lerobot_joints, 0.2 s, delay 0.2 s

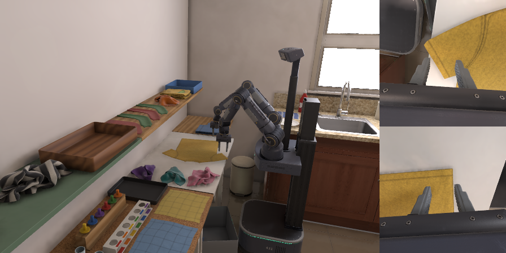R joints 11 45 8 89 -35 50 -78, 522 -249 807, 0 0 -100, -99 -12 0, 42. L joints -20 46 5 107 -35 40 -29, 413 38 807, 0 0 -100, 99 12 0, 45. Torso joints 469. Base. Camera 120 1979 1670, 26 -91 -33, -96 -28 1
{"right_j1.pos": 10.7, "right_j2.pos": 44.6, "right_j3.pos": 8.5, "right_j4.pos": 89.4, "right_j5.pos": -34.6, "right_j6.pos": 50.2, "right_j7.pos": -78.3, "right_grip.pos": 38, "left_j1.pos": -20.3, "left_j2.pos": 46.4, "left_j3.pos": 5.0, "left_j4.pos": 107.2, "left_j5.pos": -35.4, "left_j6.pos": 40.2, "left_j7.pos": -28.9, "left_grip.pos": 41, "t1.pos": 469.5, "forward.pos": 0.0, "left.pos": 0.0, "turn_left.pos": 0.0}

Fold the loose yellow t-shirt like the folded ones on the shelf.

{"right_j1.pos": 11.1, "right_j2.pos": 48.8, "right_j3.pos": 7.3, "right_j4.pos": 88.4, "right_j5.pos": -36.0, "right_j6.pos": 46.8, "right_j7.pos": -77.4, "right_grip.pos": 38, "left_j1.pos": -20.4, "left_j2.pos": 51.1, "left_j3.pos": 2.7, "left_j4.pos": 107.1, "left_j5.pos": -37.6, "left_j6.pos": 35.4, "left_j7.pos": -27.2, "left_grip.pos": 41, "t1.pos": 469.4, "forward.pos": 0.1, "left.pos": 0.0, "turn_left.pos": 0.0}
